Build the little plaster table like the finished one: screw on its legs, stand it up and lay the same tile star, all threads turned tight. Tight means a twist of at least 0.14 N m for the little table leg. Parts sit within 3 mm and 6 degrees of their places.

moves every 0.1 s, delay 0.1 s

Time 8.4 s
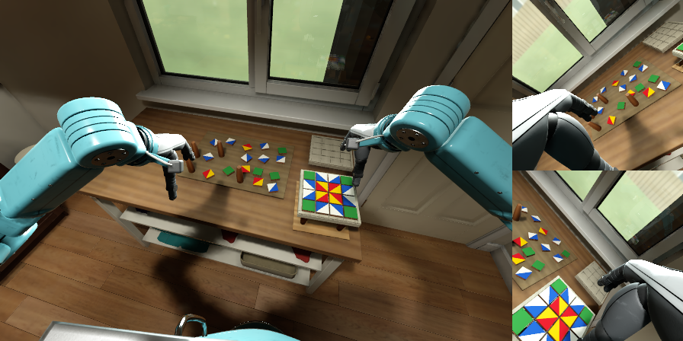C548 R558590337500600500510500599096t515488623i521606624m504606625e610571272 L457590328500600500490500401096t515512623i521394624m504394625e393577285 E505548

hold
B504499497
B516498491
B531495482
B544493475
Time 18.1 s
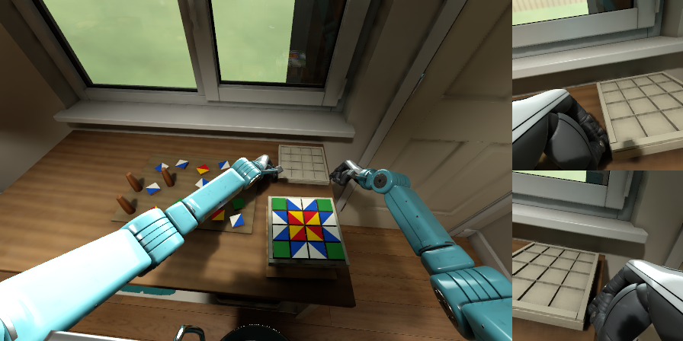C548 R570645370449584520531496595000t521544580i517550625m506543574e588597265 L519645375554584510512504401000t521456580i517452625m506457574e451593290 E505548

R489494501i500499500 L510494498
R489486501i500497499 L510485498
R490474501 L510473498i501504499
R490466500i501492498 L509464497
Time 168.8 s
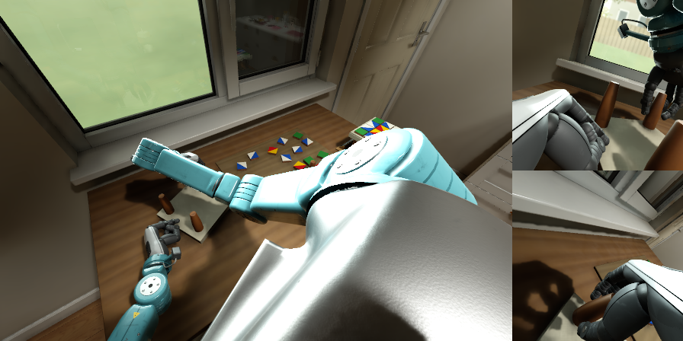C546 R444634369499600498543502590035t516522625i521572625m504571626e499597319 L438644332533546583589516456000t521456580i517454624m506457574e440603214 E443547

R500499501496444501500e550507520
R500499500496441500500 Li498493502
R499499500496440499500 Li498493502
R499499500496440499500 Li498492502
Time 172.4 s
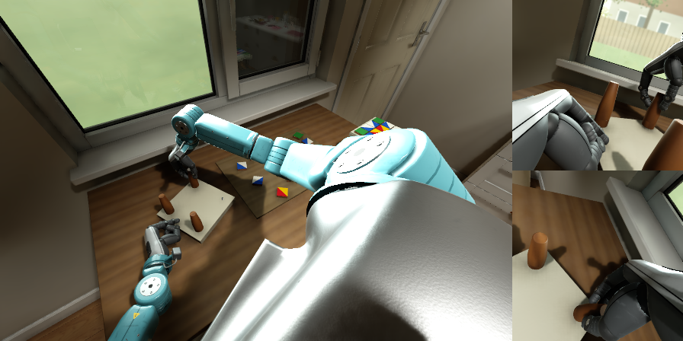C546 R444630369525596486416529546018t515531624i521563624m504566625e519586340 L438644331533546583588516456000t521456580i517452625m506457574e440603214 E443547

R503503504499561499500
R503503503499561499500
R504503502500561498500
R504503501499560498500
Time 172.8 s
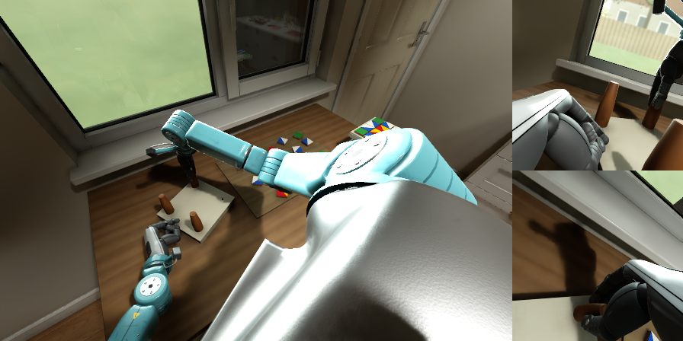C546 R444630370504596471481529594018t516531624i521563624m504566625e515591335 L438644331533546583588516456000t521456580i517452625m506457574e440603214 E443547

R504503500499556498500t501509497i500495499m500495498
R503502499499546498500t500502500i500499500m500499500
R503502499499533499500t499499500i500501500m500501500
R502502499499517499500t499499500i500501500m500502500
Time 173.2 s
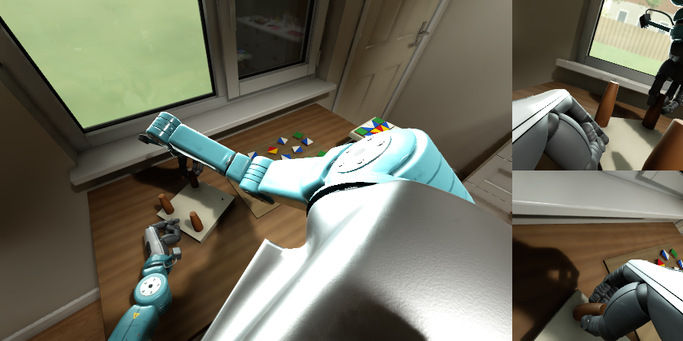C546 R444630370484596476549529582020t516530624i521564625m504566625e505592329 L438644331533546583588516456000t521456580i517452625m506457574e440603214 E443547

Rt499498500i500502500m500503500
Rt500498500i499502500m500504500
Rt500493500i499505500m500504500 Li497491502
R499502501i500507500
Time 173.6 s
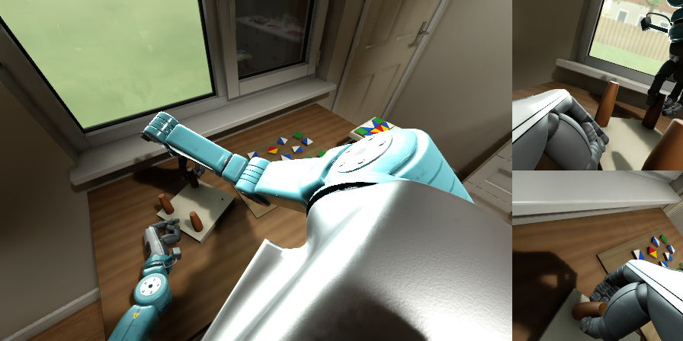C546 R445630370482596477556529577026t516528624i521568625m504570625e502592328 L438644331533546583588516456000t521456580i517452625m506457574e440603214 E443547

hold
R499501501500495500500t499498500i501501500
R498501501500483500500
R498501502500468500500
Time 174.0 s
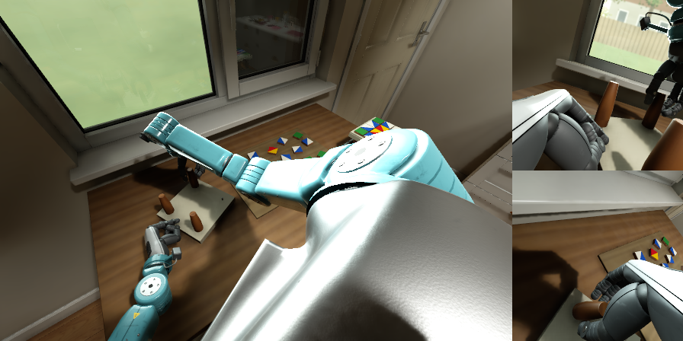C546 R445630369484596476552529580035t515522624i521573625m504572625e503592328 L438644331533546583588516456000t521456580i517452625m506457574e440603214 E443547

R497501502500453500500
R497501501500444500500e527497516
R497501500499441500500
R497501499499440500500
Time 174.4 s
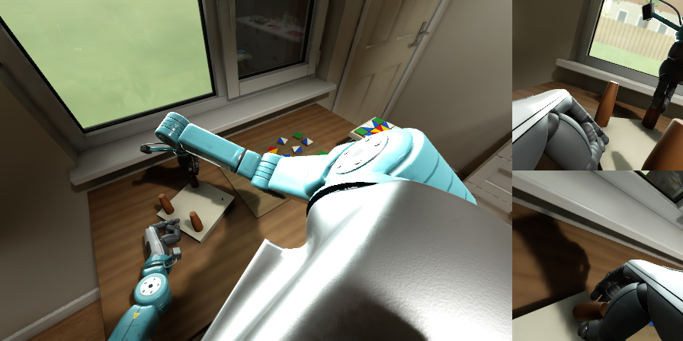C546 R444630369503596471489529595035t515522624i521572625m504572625e511592333 L438644331533546583588516456000t521456580i517452625m506457574e440603214 E443547

R497501498499440500500
R498501498499440501500
R499501499499440501500
R499501499500440500500
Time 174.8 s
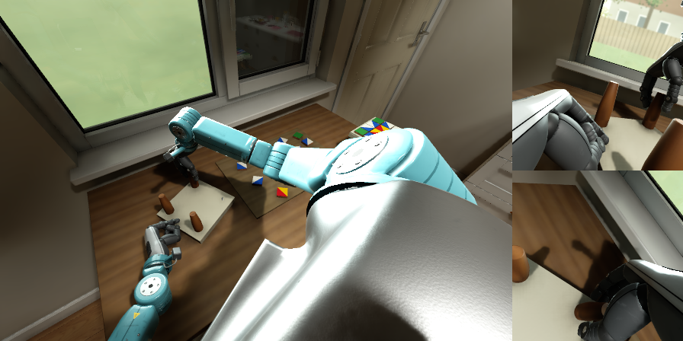C546 R444630369525596484420530552035t515522624i521572625m504572625e518588338 L438644331533546583588516456000t521456580i517452625m506457574e440603214 E443547

R499500499500440500500
R500501499499440500500
R501501499499440500500
R501501499500440500500
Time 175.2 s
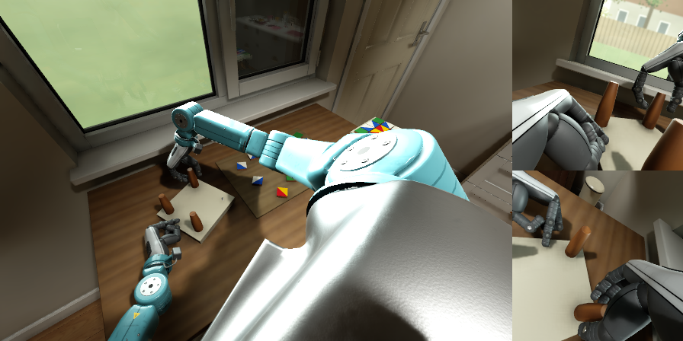C546 R445630369529595508408530473035t515522624i521572625m504572625e516582342 L438644331533546583588516456000t521456580i517452625m506457574e440603214 E443547

R502501499500440500500
R502501500500440500500
R502501501499440500500
R502501502500440500500t500505500i500497501m500496500
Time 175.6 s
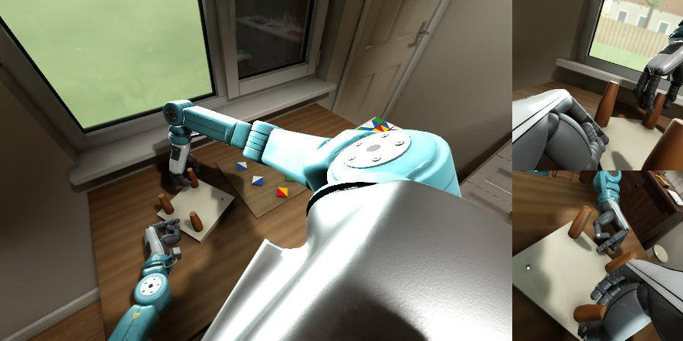C546 R445631369512596527461530413035t515522624i521572625m504572625e506576343 L438644331533546583588516456000t521456580i517452625m506457574e440603214 E443547

R502501502500439500500t500511500i500492501m500490500
R501500502500443500500i500489500m500489500
R501500503500454500500t500504499i500497499m500499499
R500501502500468500500t500508497i499497498m500500498
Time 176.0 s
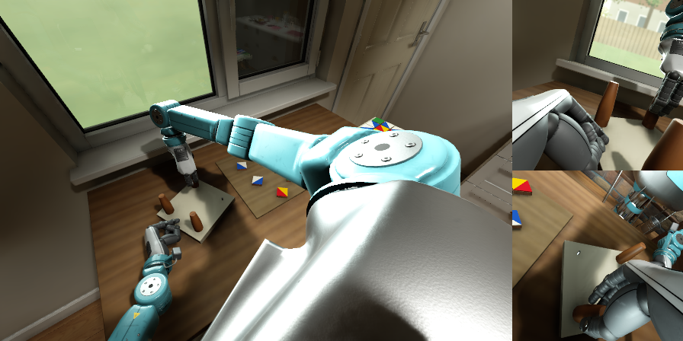C546 R445630369488596527538530412020t516528625i521564626m504564626e497570341 L438644331533546583588516456000t521456580i517452625m506457574e440603214 E443547

R500502501500484500500t500515495i499495498m500498498
R499502500500500500500t501516495i499493498m500497499
R498501499500517500500t500517495i500492498m500495499
R498501499500532500500
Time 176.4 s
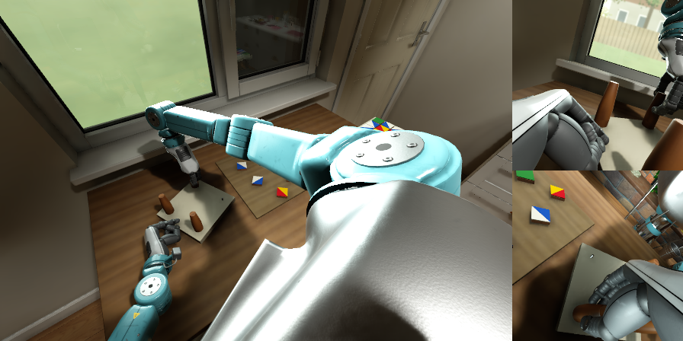C546 R445630369484595525552530420019t516530624i521563624m504565624e496570341 L438644331533546583588516456000t521456580i517452624m506457574e440603214 E443547

R497502499500547500500
R496502499500557500500
R496502500500560500500m501494498
R496502501500560500500e527514505
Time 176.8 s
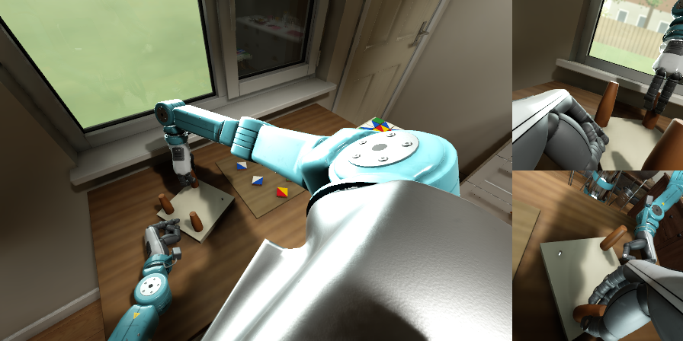C546 R445630369504596529489530405018t516530624i521562624m504565625e500572342 L438644331533546583588516456000t521456580i517452625m506457574e440603214 E443547

R496502502500560500500
R497502502500561500500
R498502503501561500500
R498502503501560500500
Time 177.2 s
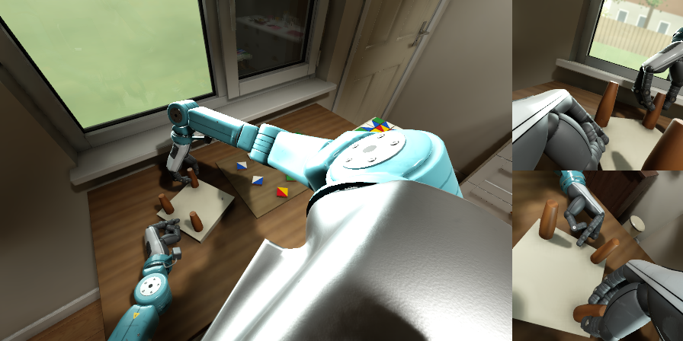C546 R445630369525596516420529447018t515530624i521562624m504565625e510578343 L438644331533546583588516456000t521456580i517452624m506457574e440603214 E443547

R499502504500560500500
R500502504500561500500
R500503504500561499500
R501503504500560499500
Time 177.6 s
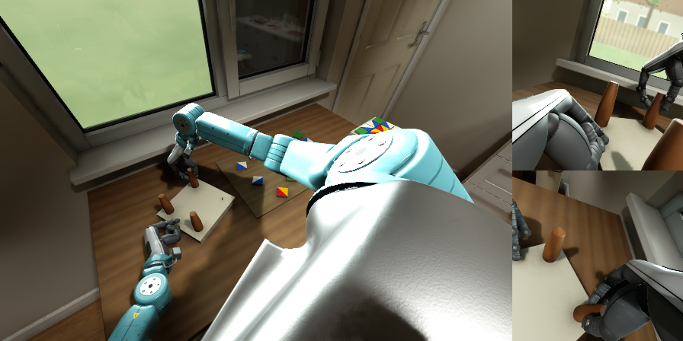C546 R444630369527596492408528527018t515531624i521562624m504566625e519584342 L438644331533546583588516456000t521456580i517452624m506457574e440603214 E443547

R502503504500560499500t503516495
R503503503499561499500
R503503503499561499500
R504503502499561498500
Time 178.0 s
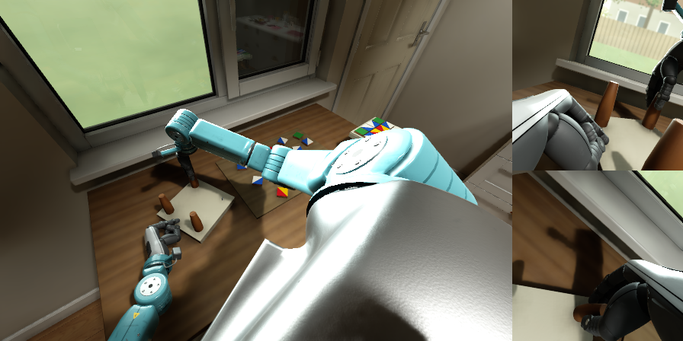C546 R444630369510596473461528588018t516531624i521563625m505566625e518589337 L438644331533546583588516456000t521456580i517452624m506457574e440603214 E443547

R504503501499560498500
R504503500499556498500t501509498i499495499m500495499
R503502499499546498500t500502500i500499500m500499500
R502503499499533499500t499499500i500501500m500501500
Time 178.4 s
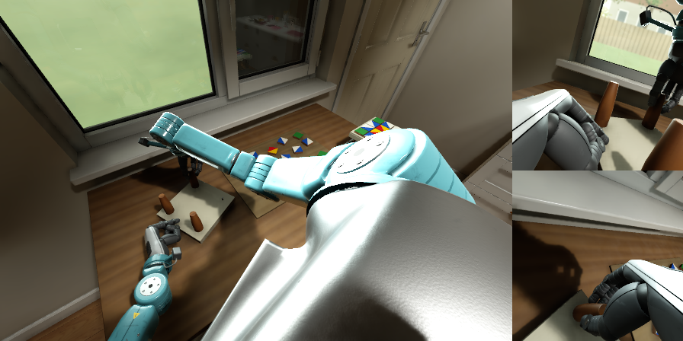C546 R444630370487596474538529588019t517531624i521563625m505566625e507592331 L438644331533546583588516456000t521456580i517452624m506457574e440603214 E443547

R501503499499517499500t499499500i500501500m500502500
Rt499498500i500502500m500503500
Rt500498500i500502500m500504500
Rt500494500i500505500m500505500
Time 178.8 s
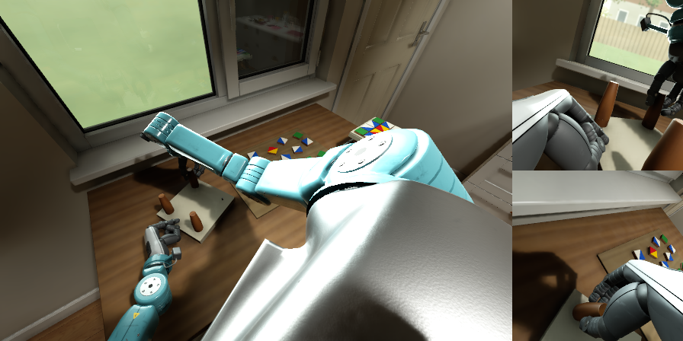C546 R445630370482596477556529577024t516528625i522566625m505568625e503592328 L438644331533546583588516456000t521456580i517452624m506457574e440603214 E443547

Rt499494500i499506500m500502500
Ri499506500m500501500
R499501501500495500500i500502500
R499501501500483500500
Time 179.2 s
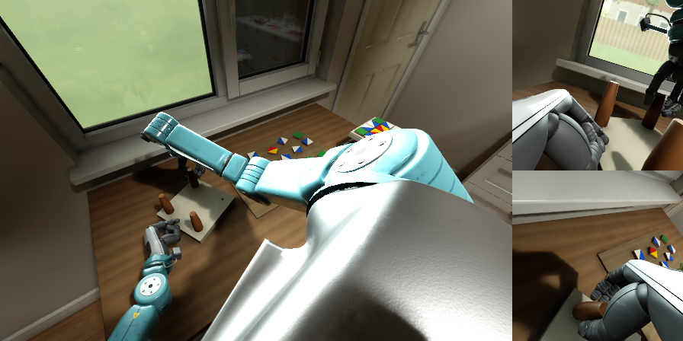C546 R444631369482596476556529578035t515523625i521573625m505572625e503592328 L438644331533546583588516456000t521456580i517452624m506457574e440603214 E443547

R498501502500468500500i500499500
R497501502500454500500e524498514
R497500501500444500500
R498501499500441500500
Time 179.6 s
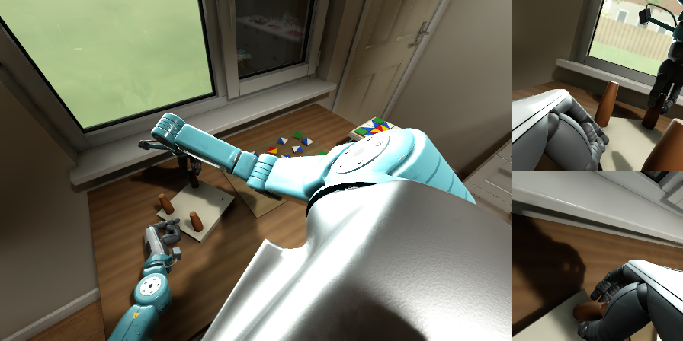C546 R444631369497596471510529595035t515522625i521572625m505572625e509592332 L438644331533546583588516456000t521456580i517452624m506457574e440603214 E443547

R497501499499440500500
R497501499499440500500 Li498490502
R498501499499440500500
R499501499499440500500
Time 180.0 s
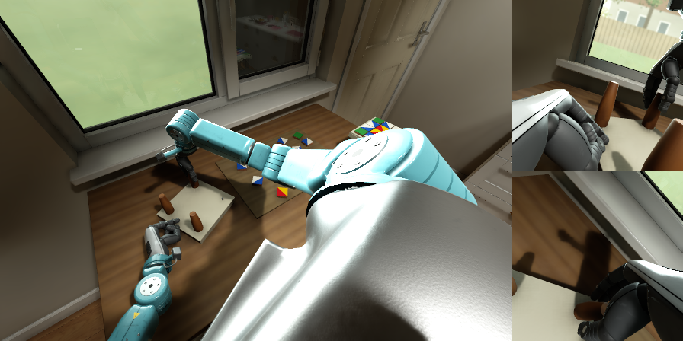C546 R444631369521596479434530569035t515522625i521572625m505572625e518589338 L438644331533546583588516456000t521456580i517452624m506457574e440603214 E443547

R499500499499440501500 Li497489502
R499501499500440501500
R500501499500440501500
R501501499500440500500
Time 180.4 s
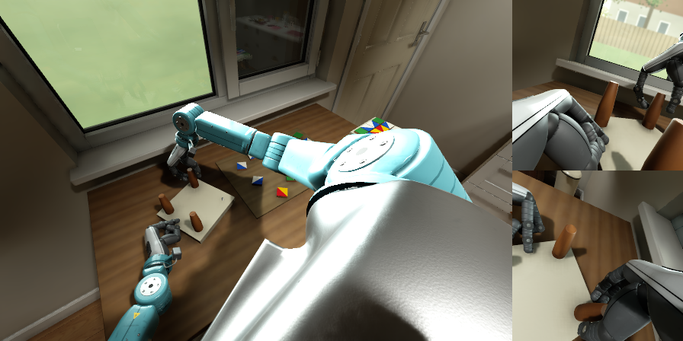C546 R445631369529596502405529494035t515522625i521572625m505572625e518583342 L438644331533546583588516456000t521456580i517452624m506457574e440603214 E443547

R501501499500440500500
R502501499500440500500
R502501500500439500500
R502500501500439500500 Li497488502
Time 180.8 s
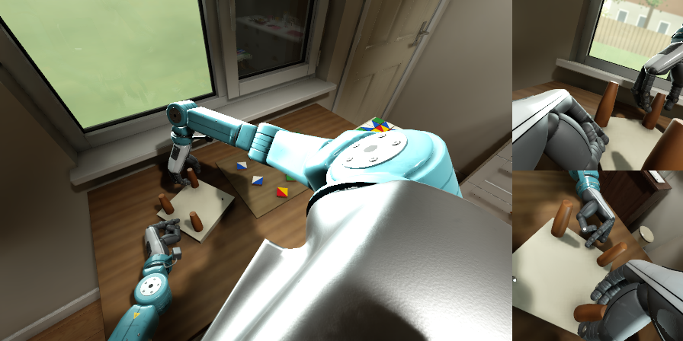C546 R445631369517596524443529423035t515522625i521572625m505572625e509577343 L438644331533546583588516456000t521456580i517452624m506457574e440603214 E443547

R502500501500440499500t500505500i500496500m500496500 Li497488502
R502501502500440499500t500511500i500491500m500491500 Li497487502
R501501503500444500500t500505500i500494501m500495501
R501501502499454500500t500506498i500497499m500498499
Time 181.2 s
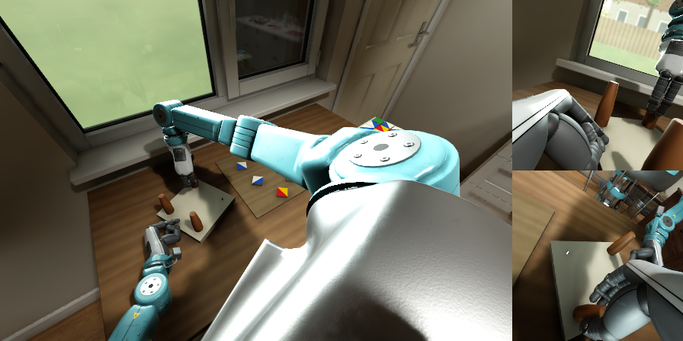C546 R445631369494596529522530407023t516528625i521566625m505566625e499571342 L438644331533546583588516456000t521456580i517452625m506457574e440603214 E443547

R500501501500467500500t500511496i500495498m500498498 Li497486502
R499502501500483500500t501518494i500491497m500496498
R499501500500500500500
R498501499500517500500m500496499 Li497486502
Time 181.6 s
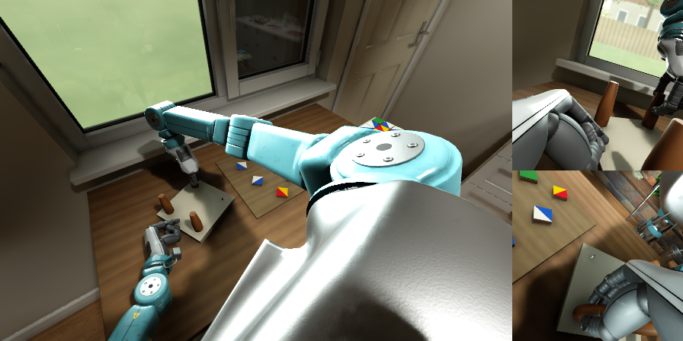C546 R445631369483596524556529422018t517530624i521563624m504565624e496569341 L438644331533546583588516456000t521456580i517452625m506457574e440603214 E443547

R498501499500533500500 Li497485502
R497501499500547500500t500517495
R496502499500557500500
R496502500500561500500i499494498e524512506 Li496485502
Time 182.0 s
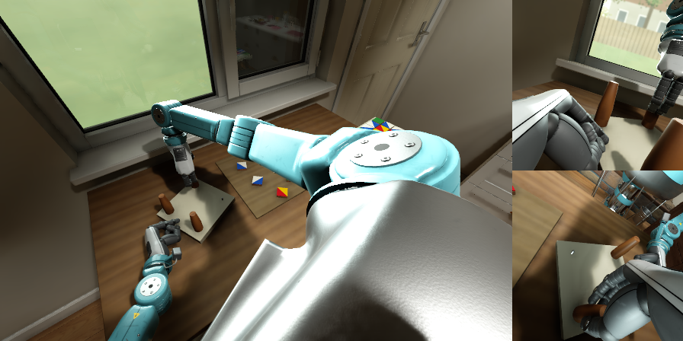C546 R445630369498596529510529405018t516530624i522562624m504565624e498571341 L438644331533546583588516456000t521456580i517452625m506457574e440603214 E443547

R496502501500561500500
R496502501500561500500 Li496485502
R497502502501560500500
R497502503501560500500
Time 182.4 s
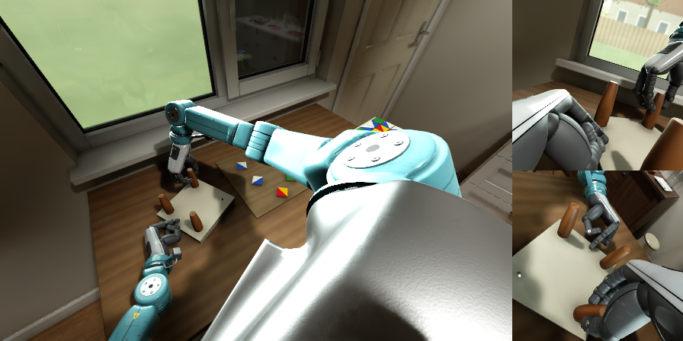C546 R445630369521596521433529431018t515530624i521562624m504565624e508576343 L438644331533546583588516456000t521456580i517451625m506457574e440603214 E443547

R498502504500560500500
R498502504500561500500
R499502504500561500500
R500502504500561499500t503515495m500493498
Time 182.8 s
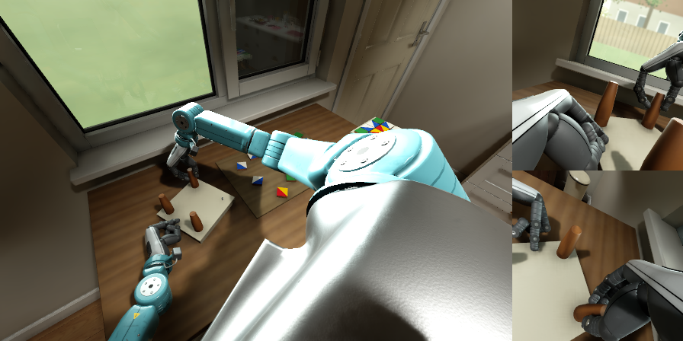C546 R444630369529596498405529507018t515531624i521563624m504566625e517582343 L438644331533546583588516456000t521456580i517451625m506457574e440603214 E443547

R501503504500560499500
R502503504500560499500
R503503504500561499500
R503503503499561499500
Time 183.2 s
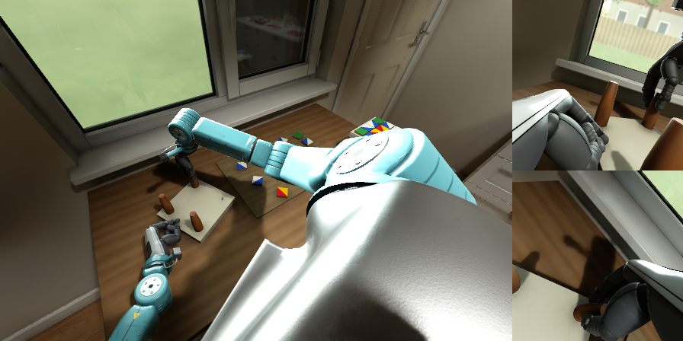C546 R444630369516596477443528577018t516532624i521564625m504566625e519588339 L438644331533546583588516456000t521456580i517451625m506457574e440603214 E443547

R503503502499561499500
R504503501499560499500
R504502500499556498500t500509498i500495499m500496499
R503502500499546498500t500502500i500499500m500499500
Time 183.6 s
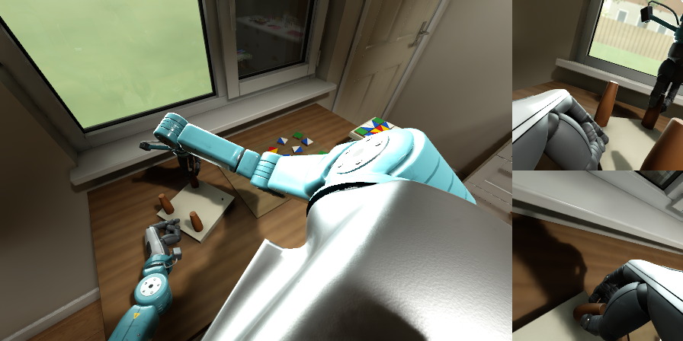C546 R444630370491596472521529593018t517531624i521564625m504566625e511591333 L438644331533546583588516456000t521456580i517451625m506457574e440603214 E443547

R502502499499533498500t499499500i500501500m500501500
R501502499499517499500t499499500i500502500m500502500
Rt500499500i500502500m500503500
Rt500498500i499502500m500504500
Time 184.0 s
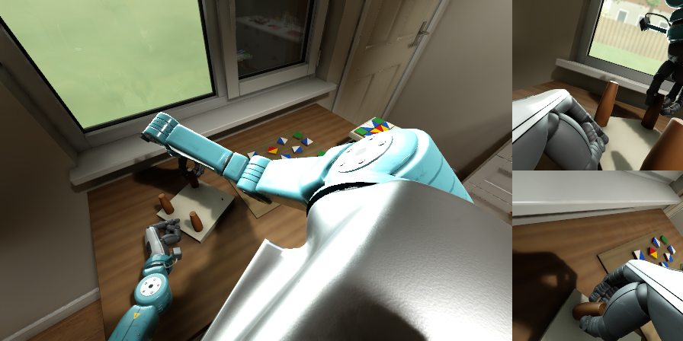C546 R444630370482596477556529577022t517529624i522566625m504567625e503591329 L438644331533546583588516456000t521456580i517451625m506457574e440603214 E443547

Rt499493500i499505500m500504500
Ri499506500
hold
R499502501500495500500t499498500i500501500
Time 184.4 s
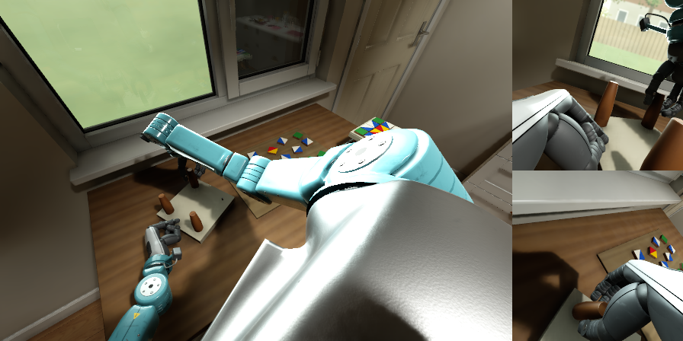C546 R445631370482596477556529577033t516523624i521572625m504571625e503591329 L438644331533546583588516456000t521456580i517451625m506457574e440603214 E443547

R499501502500483500500
R498501502499468500500
R497501502499454500500e524497515
R497501501500444500500
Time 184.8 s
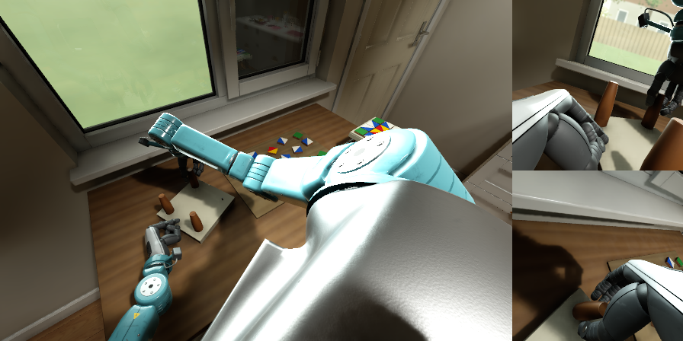C546 R444631369491596472528529591035t515522624i521572625m504571625e506592331 L438644331533546583588516456000t521456580i517451625m506457574e440603214 E443547

R497501500500440500500
R497501499499440500500
R497501499499440500500
R498501499499440501500
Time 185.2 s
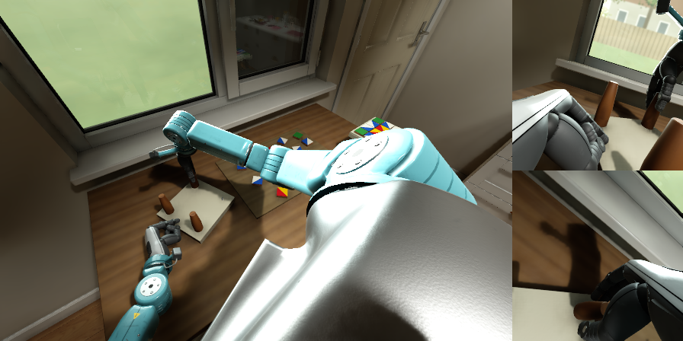C546 R444631369516596475450530581035t515522624i521572625m504572625e516589337 L438644331533546583588516456000t521456580i517451625m506457574e440603214 E443547

R498501499500440501500
R499501499500440501500
R500501499500440500500
R500501499499440500500
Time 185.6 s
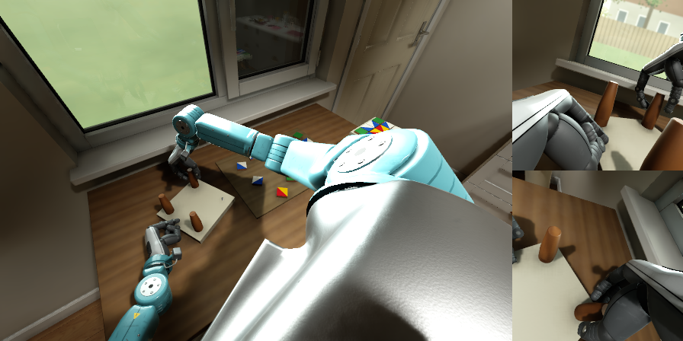C546 R445631369529596496405529514035t515522624i521572625m504572625e519584342 L438644331533546583588516456000t521456580i517451625m506457574e440603214 E443547

R500501499499440500500
R501501499500440500500
R502501500500440500500
R502501500500440500500
